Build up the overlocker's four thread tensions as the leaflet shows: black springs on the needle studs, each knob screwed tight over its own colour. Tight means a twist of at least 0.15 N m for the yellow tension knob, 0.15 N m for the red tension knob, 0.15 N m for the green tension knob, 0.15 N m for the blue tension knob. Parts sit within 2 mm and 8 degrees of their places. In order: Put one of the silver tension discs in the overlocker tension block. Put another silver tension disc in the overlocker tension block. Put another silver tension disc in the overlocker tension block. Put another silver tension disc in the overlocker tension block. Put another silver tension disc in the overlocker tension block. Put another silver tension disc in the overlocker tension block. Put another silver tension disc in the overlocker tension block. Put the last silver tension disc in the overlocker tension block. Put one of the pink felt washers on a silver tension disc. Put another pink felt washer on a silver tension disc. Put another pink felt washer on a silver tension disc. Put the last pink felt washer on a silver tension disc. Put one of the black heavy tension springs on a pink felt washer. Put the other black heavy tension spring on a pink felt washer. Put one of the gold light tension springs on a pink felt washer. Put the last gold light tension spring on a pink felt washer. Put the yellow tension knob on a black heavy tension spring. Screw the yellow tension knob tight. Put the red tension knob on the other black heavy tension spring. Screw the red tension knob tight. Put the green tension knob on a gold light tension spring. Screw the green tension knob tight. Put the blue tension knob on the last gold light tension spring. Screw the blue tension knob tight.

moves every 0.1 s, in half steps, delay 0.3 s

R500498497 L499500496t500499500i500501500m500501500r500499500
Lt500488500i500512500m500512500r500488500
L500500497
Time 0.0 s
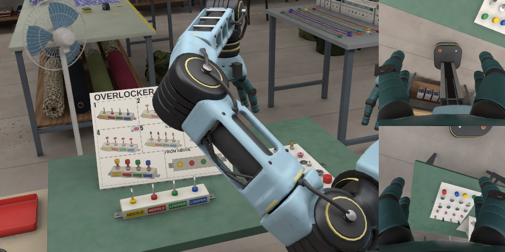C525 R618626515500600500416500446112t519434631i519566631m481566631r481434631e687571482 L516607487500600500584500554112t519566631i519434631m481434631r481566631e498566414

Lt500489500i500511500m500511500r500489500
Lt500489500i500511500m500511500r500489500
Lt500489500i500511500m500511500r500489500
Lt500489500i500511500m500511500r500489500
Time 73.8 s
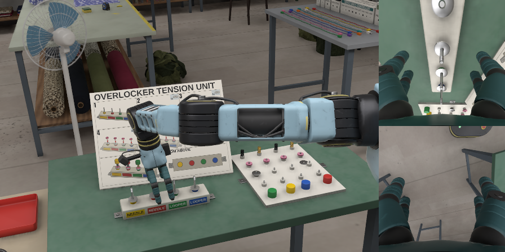C525 R708626538500600500400500502112t519434631i519566631m481566631r481434631e747571472 L471678528512599503473501596110t519563631i519436631m481436631r481563631e502601464

L502482499t500489500i500512500m500512500r500488500
L504462499t500489500i500512500m500512500r500488500
L511436502t500490500i500511500m500511500r500489500
L527422508t500490500i500511500m500511500r500489500
L558438523500498503500t500490500i500511500m500511500r500489500
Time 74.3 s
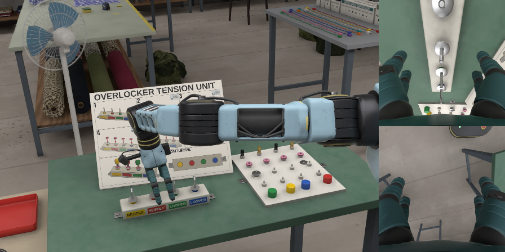C525 R708626538500600500400500502112t519434631i519566631m481566631r481434631e747571472 L471676528512599503473501596095t519556632i519444631m481444631r481556631e502601463

L588468536500494503500t500490500i500511500m500511500r500489500e500502493
L610492545500490503500t500490500i500511500m500511500r500489500
L616502548500488503500t500490500i500511500m500511500r500489500
L618506547498486504500t500489500i500512500m500511500r500489500
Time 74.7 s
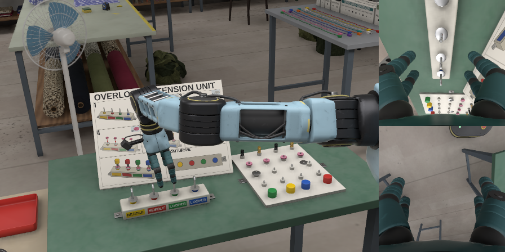C525 R708626537500600500400500502112t519434631i519566631m481566631r481434631e747571472 L479665531511599503472500596071t519544632i519456631m481456631r481544631e503599460

L618506547498486504500t500489500i500512500m500512500r500488500
L618506547498486504500t500498499i500502499m500502499r500498499
L618508547500486503500t500495498i500508498m500508498r500492498
L616514548500486503500t500495500i500505500m500505500r500495500
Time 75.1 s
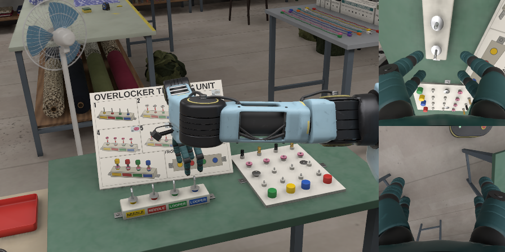C525 R708626538500600500400500502112t519434631i519566631m481566631r481434631e747571472 L499666540507600502464500593046t519531632i519469631m481468632r481531631e502600463

L615520546500486503500t500495499i500506499m500506499r500494499
L612530546498486504500t500493499i500510498m500511498r500489498
L609538548498486504500t500498500i500502500m500503500r500498500
L605542549498486504500t500495500i500507499m500507499r500493499
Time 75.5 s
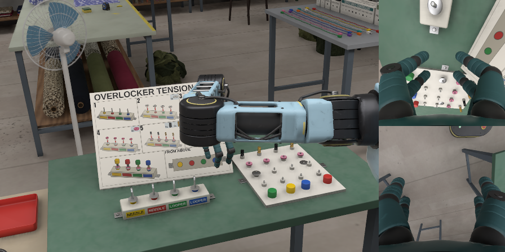C525 R708626538500600500400500502112t519434631i519566631m481566631r481434631e747571472 L520669549504600502456500590034t519525631i519475631m481475631r481525631e502605474

L596542550499486506500t500502501i500496501m500496501r500504501
L579534543501488504500i500496501m500496501r500504501
L557526533500490503500
L534514518
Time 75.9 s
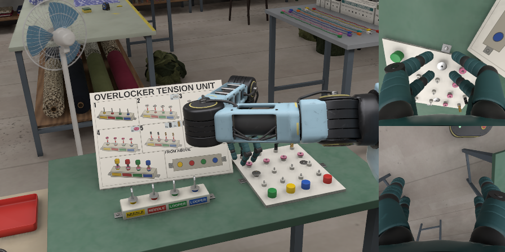C525 R708626538500600500400500502112t519434631i519566631m481566631r481434631e747571472 L536675557502600500449501586024t519521630i519480630m481481630r481520630e506614489

hold
hold
hold
hold
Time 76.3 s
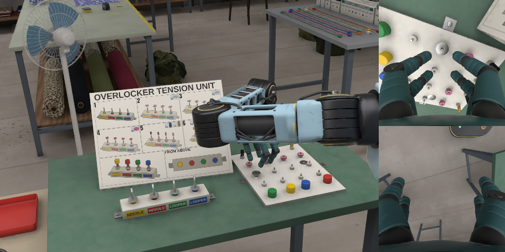C525 R708626538500600500400500502112t519434631i519566631m481566631r481434631e747571472 L546680563500600499445500583032t519524631i519476631m481476631r481524631e509618496

hold
hold
L499500498
hold
L498500497
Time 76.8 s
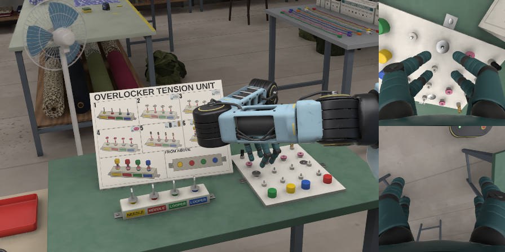C525 R708626538500600500400500502112t519434631i519566631m481566631r481434631e747571472 L546680563500600500445500583032t519524631i519476631m481476631r481524631e509618496

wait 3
L500512500
L500528500
L500542500
L500546500t500495500i500504500m500505500r500496500
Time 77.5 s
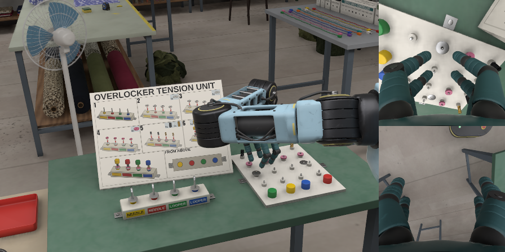C525 R708626538500600500400500502112t519434631i519566631m481566631r481434631e747571472 L546680563500600500445500583032t519524631i519476631m481476631r481524631e509618496

L500538500
L502526499t500495500i500504500r500496500
L500512497t500495500i500504500m500505500r500496500
L500504497t500495500i500504500m500504500r500496500
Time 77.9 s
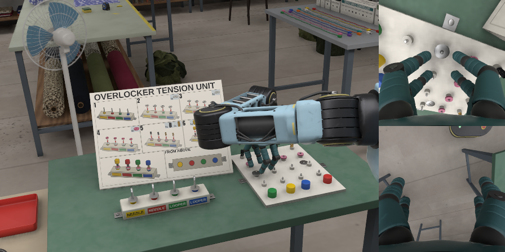C525 R708626538500600500400500502112t519434631i519566631m481566631r481434631e747571472 L546687563500600499445501583028t519522631i519477631m481478631r481523631e510621497

Lt500501500i500499500m500504500r500496500
Lm500504500r500496500
Lm500504500r500496500
Lm500504500r500496500
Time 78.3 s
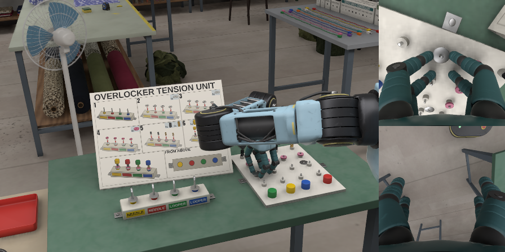C525 R708626537500600500400500502112t519434631i519566631m481566631r481434631e747571472 L546689563500600500445500583022t519518631i519479631m481484631r481517631e510621497

Lm500504500r500496500
Lm500504500r500496500
Lm500504500r500496500
Lm500504500r500496500
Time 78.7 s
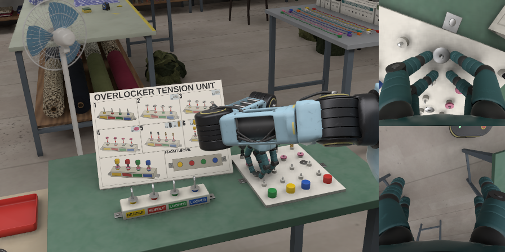C525 R708626538500600500400500502112t519434631i519566631m481566631r481434631e747571472 L546690563500600500445500583025t519520631i519479631m481488631r481514631e510621497

Lm500504500r500496500
Lm500504500r500496500
Lt500498499i500502499m500502499r500499499
Lt500495498i500507498m500506497r500495497
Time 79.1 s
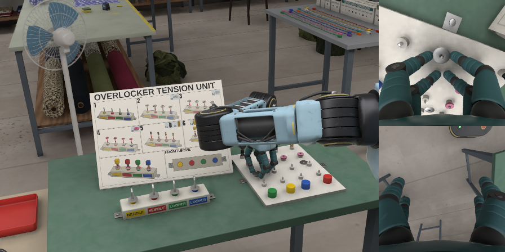C525 R708626538500600500400500502112t519434631i519566631m481566631r481434631e747571472 L546690563500600500445500583025t519520631i519479631m481492631r481509631e510621497

Lt500495500i500504500m500502500r500496500
Lt500499500i500501500m500502499r500498499
Lt500498499i500505499m500506498r500494498
Li500506498
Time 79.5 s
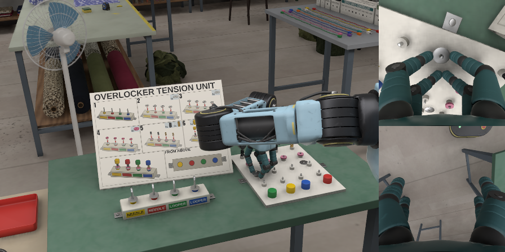C525 R708626538500600500400500502112t519434631i519566631m481566631r481434631e747571472 L546690563500600500445500583022t519518630i519480631m481494631r481507630e510621497

Lt500496499i500507498m500508497r500493497
L500496497
L500482497m500507497
L498464497
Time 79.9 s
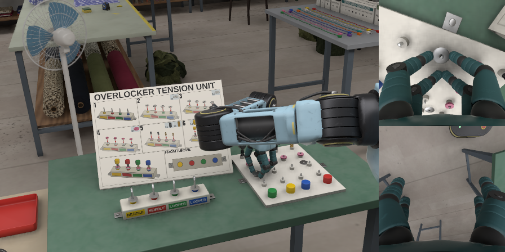C525 R708626538500600500400500502112t519434631i519566631m481566631r481434631e747571472 L546690563500600500445500583021t519518630i519480631m481494631r481507631e510621497

L487440492500504500500
L474424484500508500500
L447428469500512500500
L421442457500516500500
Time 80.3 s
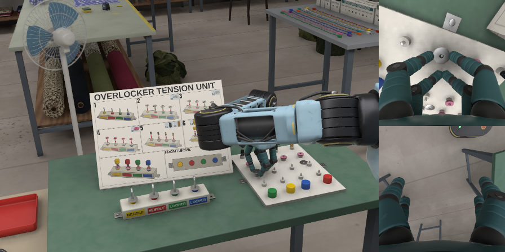C525 R708626538500600500400500502112t519434631i519566631m481566631r481434631e747571472 L545684563500600500445500584021t519518631i519480631m481495631r481507631e509619496

L404456450500520500500
L399462446500520500500
L398466444500520500500
L397472443498520501500
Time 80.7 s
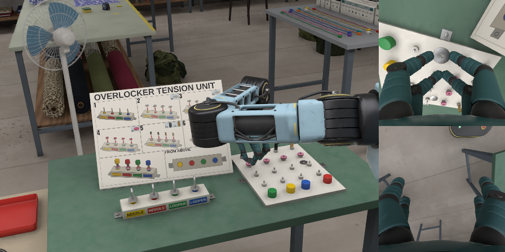C525 R708626538500600500400500502112t519434631i519566631m481566631r481434631e747571472 L536674558500600500452500588021t519518631i519480631m481495631r481507631e504612485

L395482444498520501500
L395490444498518501500e496472439
L394496442498516501500
L395498444500514500500
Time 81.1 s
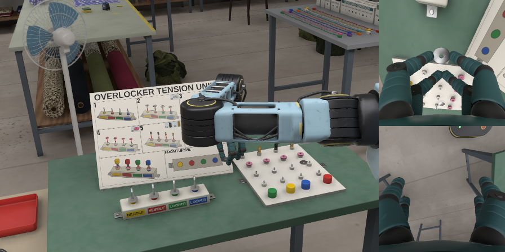C525 R708626537500600500400500502112t519434631i519566631m481566631r481434631e747571472 L517669548500600501463500593021t519518631i519480631m481495631r481507631e502604472

L399502446
L405506452
L424512461
L446514472
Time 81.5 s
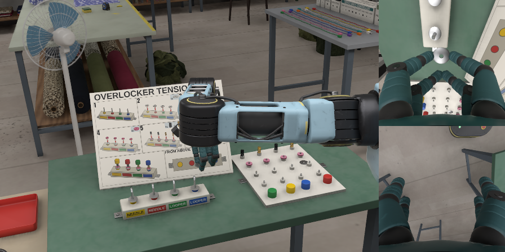C525 R708626537500600500400500502112t519434631i519566631m481566631r481434631e747571472 L496668537501600500473500596021t519518631i519480631m481495631r481507631e502600462

L471510483
L489504491
hold
hold
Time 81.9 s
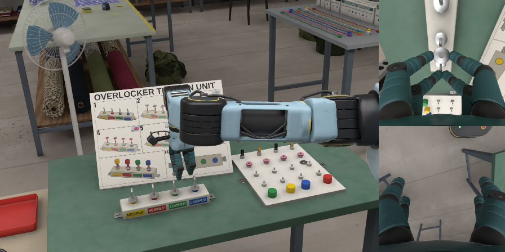C525 R708626538500600500400500502112t519434631i519566631m481566631r481434631e747571472 L485670532501600500473500596021t519518631i519480631m481495631r481507631e503598459

L502498499
L502500499
L501506502
L503512500501500502500
L503514500
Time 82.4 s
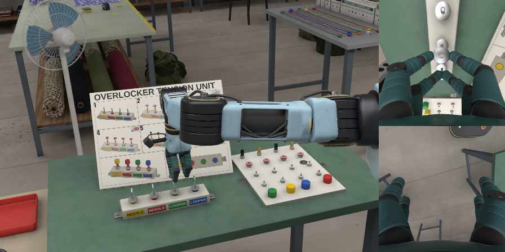C525 R708626538500600500400500502112t519434631i519566631m481566631r481434631e747571472 L485671532500600500473500596021t519518631i519480631m481495631r481507631e503598459

L502512499
L502510499
L500512497
L500522497
